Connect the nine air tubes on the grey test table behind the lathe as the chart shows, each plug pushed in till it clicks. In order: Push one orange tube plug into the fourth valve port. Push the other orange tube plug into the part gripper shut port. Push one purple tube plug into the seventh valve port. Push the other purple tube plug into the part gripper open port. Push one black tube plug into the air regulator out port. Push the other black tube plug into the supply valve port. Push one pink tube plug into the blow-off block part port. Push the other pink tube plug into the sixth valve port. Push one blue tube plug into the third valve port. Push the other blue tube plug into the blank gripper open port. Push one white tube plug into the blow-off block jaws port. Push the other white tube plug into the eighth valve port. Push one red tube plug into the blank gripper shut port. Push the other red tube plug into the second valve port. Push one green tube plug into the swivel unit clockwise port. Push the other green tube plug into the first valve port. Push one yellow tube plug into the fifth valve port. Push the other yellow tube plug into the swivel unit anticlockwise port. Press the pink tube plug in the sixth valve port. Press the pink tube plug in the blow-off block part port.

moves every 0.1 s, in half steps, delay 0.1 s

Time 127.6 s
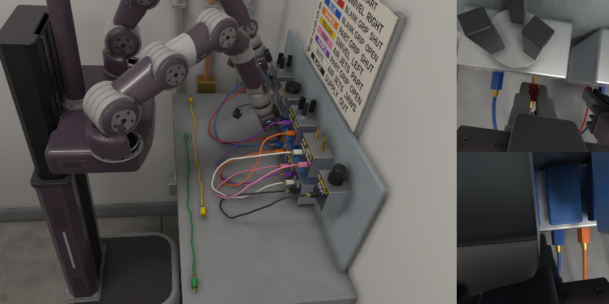C541 R559708514538592508519501402014e503602481 L552680552545589504510500400013e482576539

R529492503
R502500499500500500500 L503500496500500500500
hold
hold
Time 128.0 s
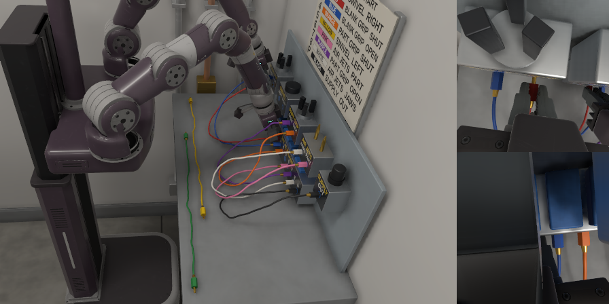C541 R559708514537593508519501402014e503603481 L552680552545589504510500400013e482576539

hold
hold
hold
L501498497
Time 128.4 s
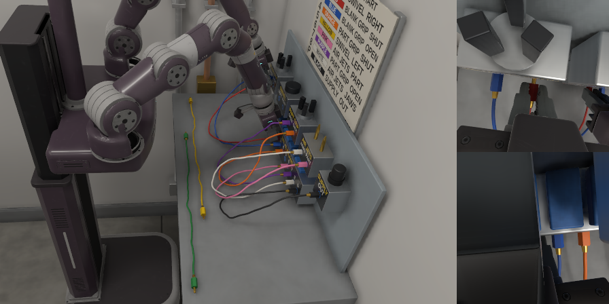C541 R559708514537592508519501402014e503603481 L553680552545589504510500401013e482576539

L502498499
hold
L502498499500500500510
R503498496 L499498498500500500507
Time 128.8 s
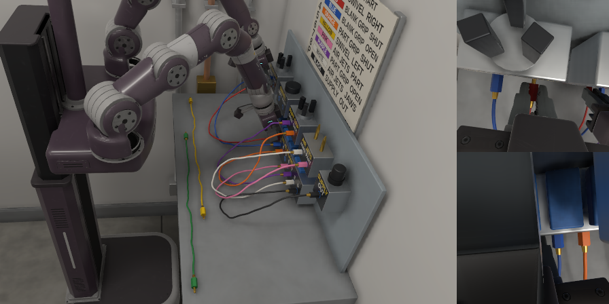C541 R559708514537592508519501402014e503603481 L553680552545589504510500400015e483576540

hold
hold
L496500497
L491504496
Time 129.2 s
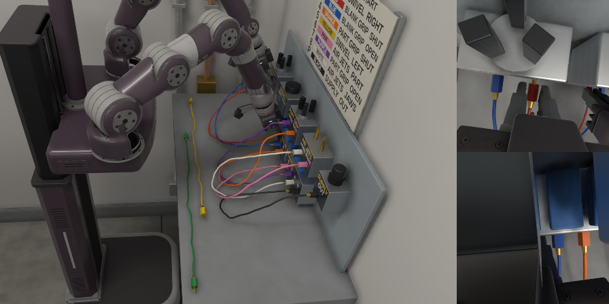C541 R559708514537592508520501402014e503602481 L553680552545589504510500400020e482576540

L486506496
hold
hold
hold
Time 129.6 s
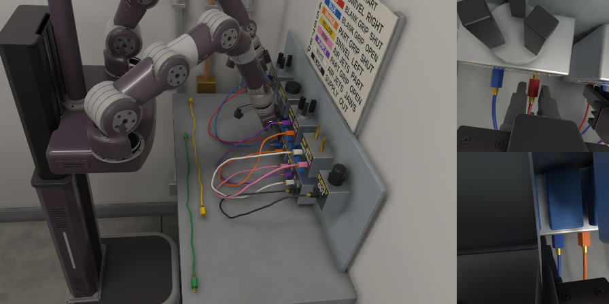C541 R559708514537592508520501402014e503603481 L551681552545589504510500400020e482576540

L499500498502500499480
hold
L498498496500500500500
hold
hold
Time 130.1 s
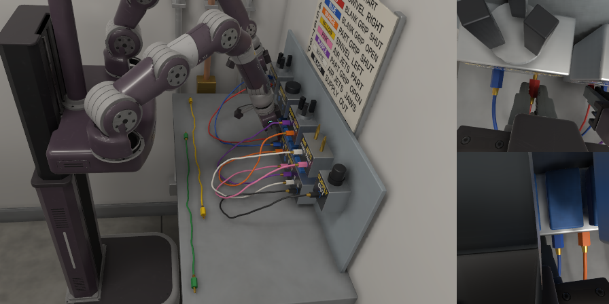C541 R559708514537592508520501402014e503602481 L551681552545589504510500400013e482576539

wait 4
L500496496
hold
hold
hold
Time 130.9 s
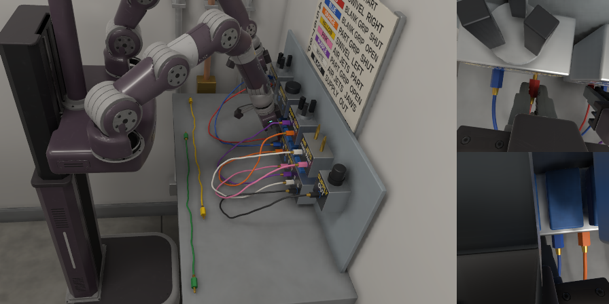C541 R559708514537592508520501402014e503602481 L551681552545589504510500401013e482576539

L504496495
L508496498
L512496498
L517496498
L522498499
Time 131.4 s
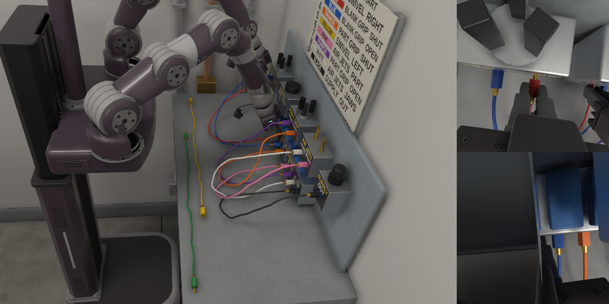C541 R559708514537592508520501402014e503603481 L552681552544590504510500400013e483576540

L525498500
L528498501
L532498501
R504502498 L504500498500500500500
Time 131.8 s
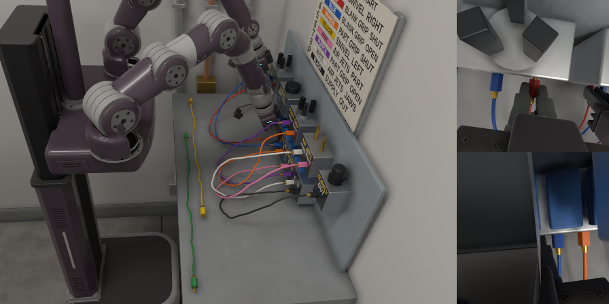C541 R559708514538592508520501402014e503603481 L553681552543590504510499400013e484577540

L504498498501500497500
R504500498
hold
hold
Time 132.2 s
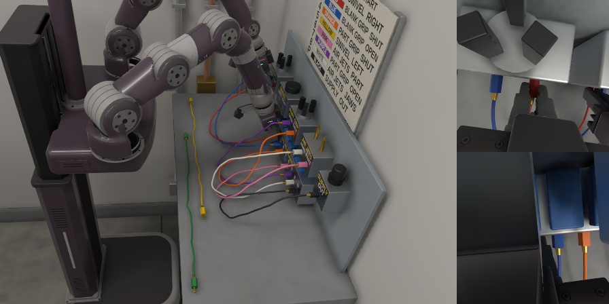C541 R559708514537593508520501402014e503603481 L553681552543590504510500400013e484576540

hold
R504498498502500499510 L503498496501500497510
R501498497502500499507 L501496497502500495508
R499498498
R492494498 L494492497
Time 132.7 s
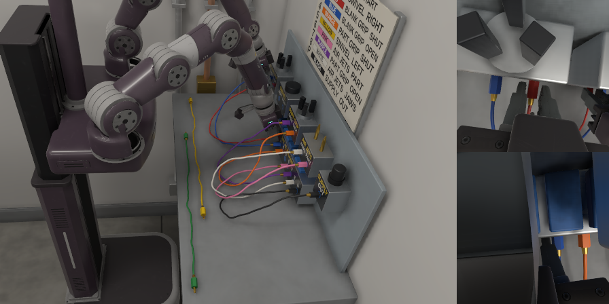C541 R560708514537593509519501402024e503603481 L554681552545589504510500400021e483576540

R489484497 L489486497500500500503
R484468495500502500500 L483472498501498502500
R481448490498504501500 L477460499499494503500
R475426484499508503503 L468458495500486504500
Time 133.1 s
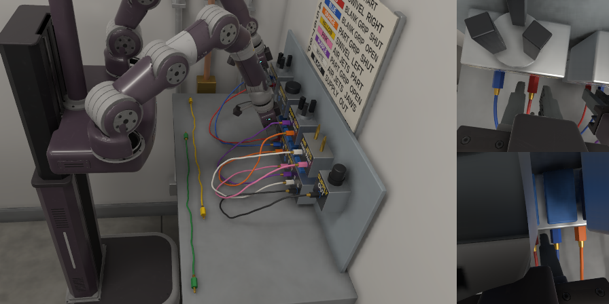C541 R558704514537592508519501402021e502600480 L551677552544590505511500401024e481574539

R473410478499512503500 L456468490499478507500
R470400473498516505500 L448490480500470509500
R469398471498518505500 L445510473500466509500
R467408463498520505500 L442524468500464509500
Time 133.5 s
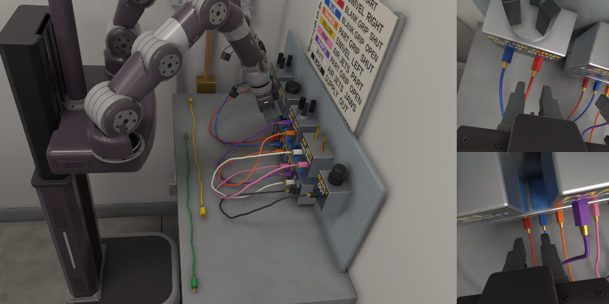C541 R552685509536593505510501400024e495586476 L542673549538592512528501404024e475568536

R467426454497522506500 L441530466499462507500
R465458435498528508500 L440532464500462504500
R464488415499532507500 L438534465499462503500
R461510401499534507500 L438534465498460501500
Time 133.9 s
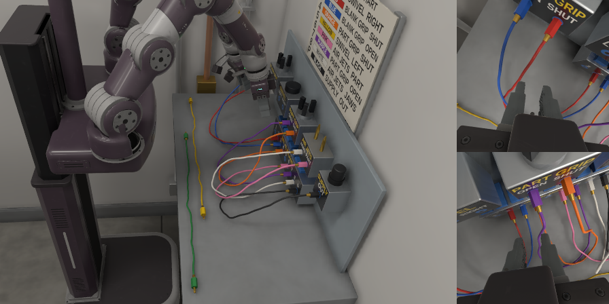C541 R545673498532595498492501400024e487574468 L530679543530593521551503414024e471570530

R460522396498534505500 L438534465498460501500
R459528395498536505500 L440534464500462500500
R459528393500536504500 L438534465502462499500
R459526393499536503500 L438532465502462499500
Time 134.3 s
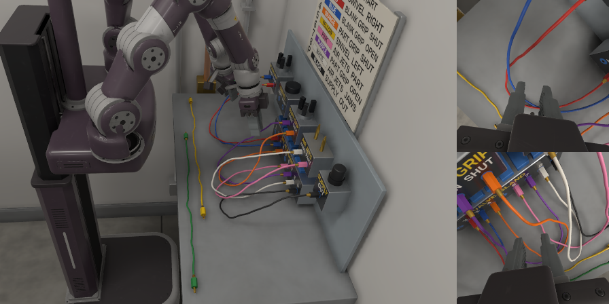C541 R538678477528596491468500405024e485570460 L518686536523593529573503432024e467574525

R459526393499536503500 L438532465501462497500
R458528396498536501500 L438532465503464496500
R458528396498536501500 L438532465505464497500
R458526396498538501500 L438532465507464496500
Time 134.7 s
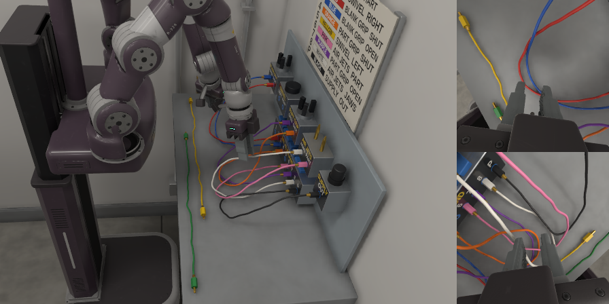C541 R530684456524596485446500416024e486568453 L505693529517591537589503454024e465579519

R458526396497538499500e510504459 L440532464509462495500e508526455
R456526397497536499500e514510458 L441532466510464497500
R456526397497536499500 L443530465512464498500
R456526397495536498500 L445530468514466497500
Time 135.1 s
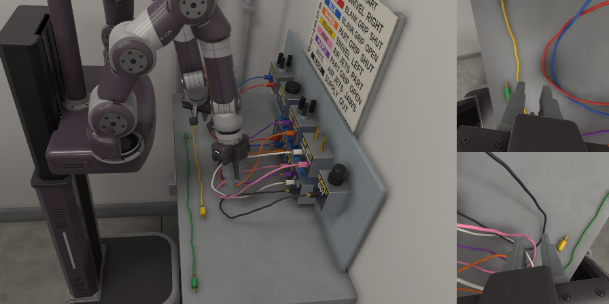C541 R522689434519596479426500433024e488569444 L493700522508588548598502478024e465584510

R456526397492536498500 L447532469514466497500
R456526397492536498500 L458538477512472498500
R457526398494538497500 L471540484511478499500
R457526398491538496500 L485534492506486499500
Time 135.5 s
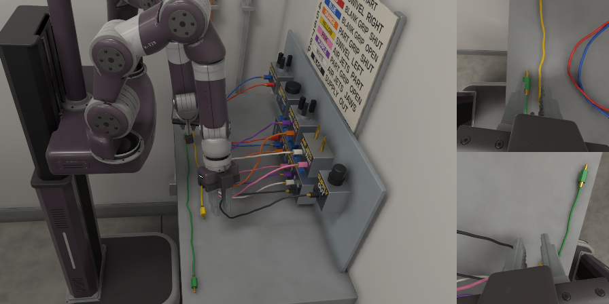C541 R513695412514595471411499454024e486574433 L484707516499581558600501500024e467593499

R457526398488538495500 L494524497504492500500
R457526398486536496500 L498512501
R459528402487536498500
R464534420487532498500
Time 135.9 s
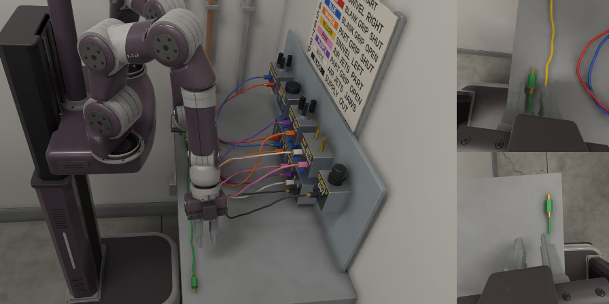C541 R505701391508592462402500478024e483581422 L483711516496579561600501505024e470599494

R473540442487526498500
R483536468490516498500
R491526487493508499500
Re479526516
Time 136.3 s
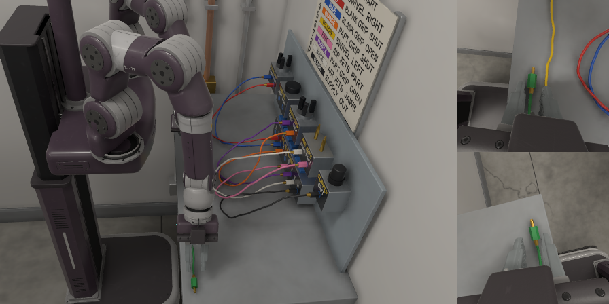C541 R500709380503589455400500494024e484590415 L483711516496580561600501505024e470599495

R498502501497502499500
hold
hold
hold
hold
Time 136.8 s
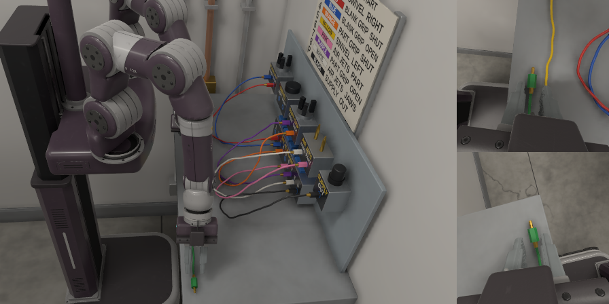C541 R500710380502589454400500495024e484592415 L483711516496580561600501505024e470599495

R499498503 L499500503
R500498504 L499500507
R500498504
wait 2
L498500501
R499506498 L498506508497500499500
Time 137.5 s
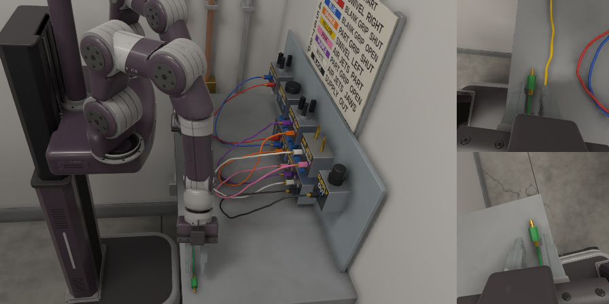C541 R501710380503589454400500495024e484592415 L483711516496580560600501505024e470599495

R497514495 L496514514
R497524490503500501500 L496524518497500499500
R497530490 L497530520497500499500
R497530495 L497530515
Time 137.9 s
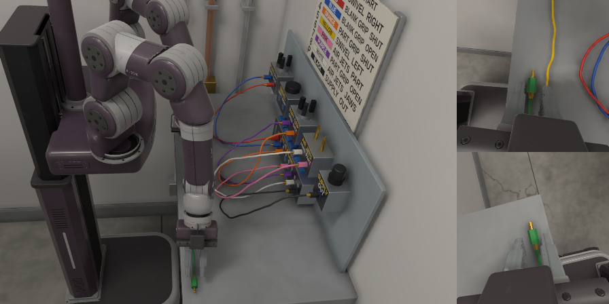C541 R500713379502589454400500495024e485595413 L482714518497580559600500505024e471601496

R497522499 L499524507
R498514501 L499516503499502498500
R498508501e504508498 L498508501e489510508
hold
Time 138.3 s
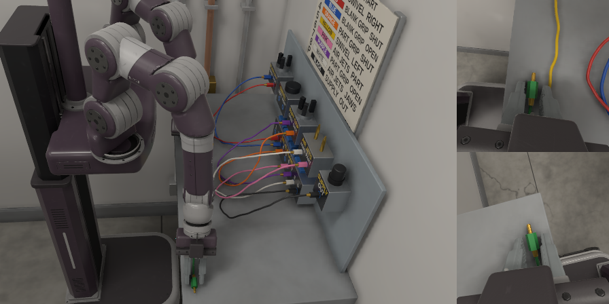C541 R500719378502589455400500496024e486600412 L482720520497581559600500505024e472606496

R497498504500502500500 L496500502
hold
hold
R500498500
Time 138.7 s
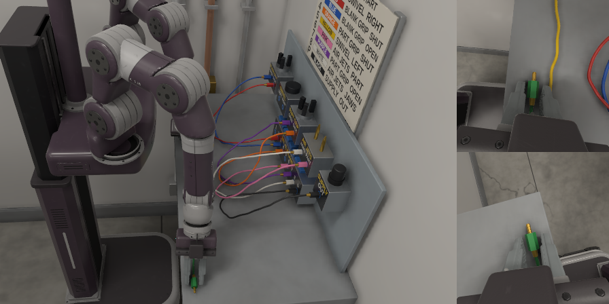C541 R500719378502589455400500496024e487601411 L482720520497581559600500504024e471606497

R500498500500500500476 L499500503500500500476
R498498501
hold
hold
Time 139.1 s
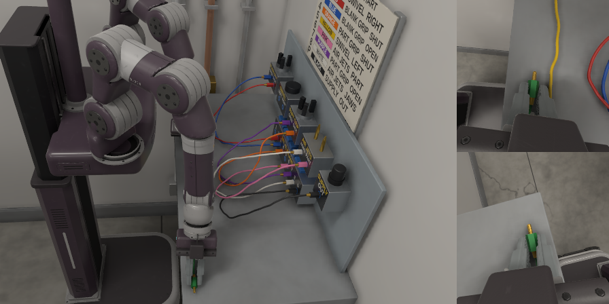C541 R500719378501589455400500496015e487601411 L482720520497581559600500504015e471606497

hold
hold
R498486501500498500500 L498488501497500499500
R497472504 L496472502
R498452510502498499500 L496450509497502499500
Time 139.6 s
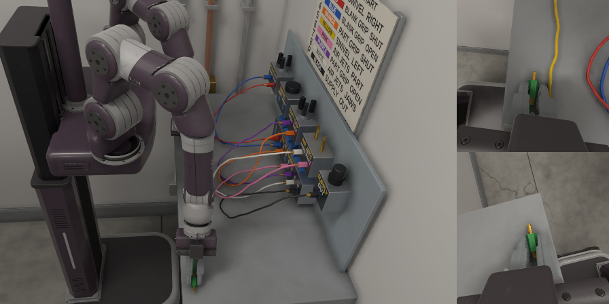C541 R500718378502589455400500496014e486600411 L482718520498581558600500504015e471605497

R501440520504496500500e466450525 L498436517496504500500
R510436540505490502500 L506432533494508501500
R519438560507486501500 L513436545491512500500
R518440572510478502500 L516438539489520501500
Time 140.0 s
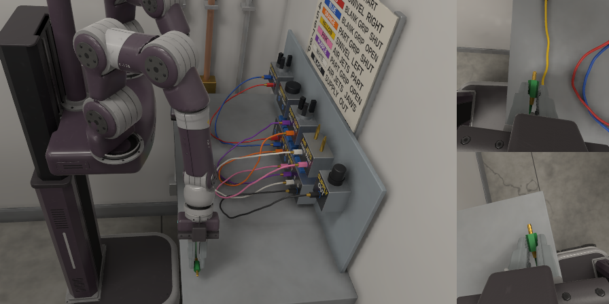C541 R501706384504591458400500490014e481590416 L483706524500584554600500500015e466593504

R516438576511472503500 L518436525488526502500
R507434573514466504500 L515434508486530503500
R506432570514464504500 L514432497486532503500
R509438572512462505500 L520444491488534504500
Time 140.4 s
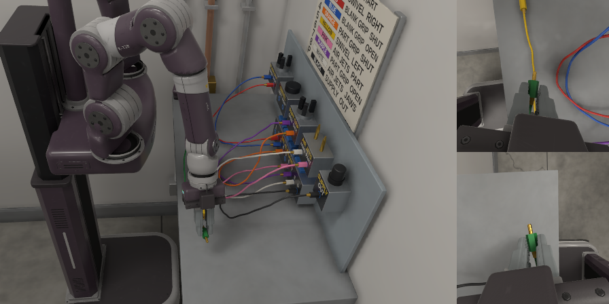C541 R504693399510594466405500470014e477576425 L486693528508590544598500481015e457580515

R518448576511462503500 L530460493488536504500
R531464583509462504500 L545484494491536505500
R541474589506460503500e502480533 L556504495493536504500
R548480594506460503500e499492537 L565516495495536503500
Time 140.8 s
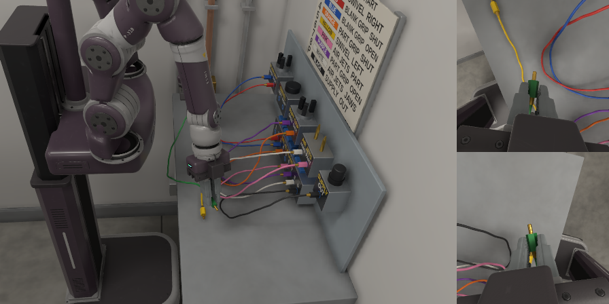C541 R508683415515596475416499446014e474564431 L493687526515593534590501456015e452573520

R551480595505460502500e497496533 L567518494494536501500
R547480595504460503500e504498532 L564518493497536499500
R547480595503460501500 L564520493499538498500
R547480597502460499500e508502519 L563520491501538497500e574504490
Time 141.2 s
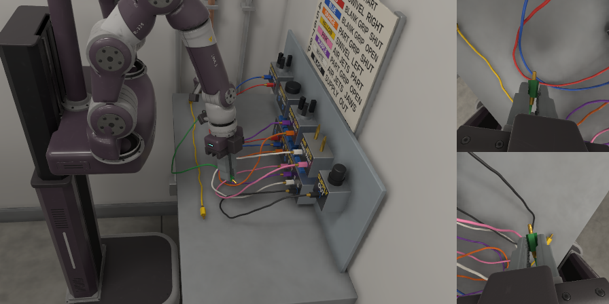C541 R519678435519596482435499424014e473563439 L507691525521594526576501435015e461576520

R548480599501458497500 L563518491502536495500
R547482597500458496500 L562520489502536495500
R546480598502460495500 L563518491502536492500
R543478597501460493500 L562516492504536491500
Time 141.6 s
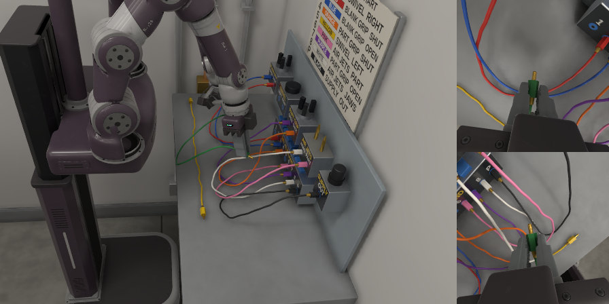C541 R529675454526596488459499409014e475564446 L521696523529593520556501417015e473578519

R542478595500460491500 L562516492505536488500
R541480594499462489500 L561516490505536484500
R541480594501462488500 L559516491504534482500
R541484589501462486500 L556518490504532482500
